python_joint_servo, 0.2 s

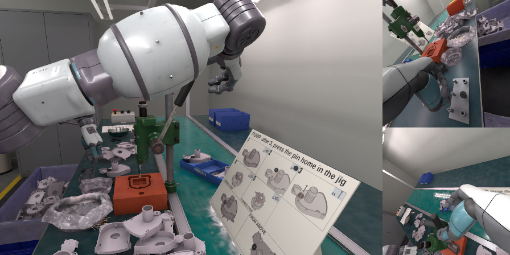R joints 133 29 -60 33 119 -93 28, 944 -224 1202, -45 79 -42, 88 31 -35, 72, tips 22 12 153, 30 104 155, 6 105 155. L joints 114 75 -84 129 88 -51 -6, 584 218 818, 0 -1 -100, -52 85 0, 0, tips 24 -49 132, 28 -66 135, 9 -55 88. Torso joints 284. Base. Camera 724 -904 1231, 26 94 -23, 96 -27 1
right.servo_j([2.323, 0.509, -1.053, 0.581, 2.084, -1.620, 0.484])
right.gripper.move(0.072)
right.move_thumb(0.022, 0.012, 0.153)
right.move_index(0.030, 0.104, 0.155)
right.move_middle(0.006, 0.105, 0.155)
left.servo_j([1.983, 1.309, -1.457, 2.250, 1.539, -0.885, -0.111])
left.gripper.move(0.000)
left.move_thumb(0.024, -0.049, 0.132)
left.move_index(0.028, -0.066, 0.135)
left.move_middle(0.009, -0.055, 0.088)
torso.move(0.284)
base.move(0.000, 0.000, 0.000)

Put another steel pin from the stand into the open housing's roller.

right.servo_j([2.324, 0.505, -1.054, 0.571, 2.083, -1.622, 0.479])
right.gripper.move(0.073)
left.servo_j([2.009, 1.233, -1.433, 2.205, 1.446, -0.936, 0.091])
left.move_thumb(0.025, -0.051, 0.131)
left.move_index(0.029, -0.063, 0.133)
left.move_middle(0.009, -0.055, 0.084)
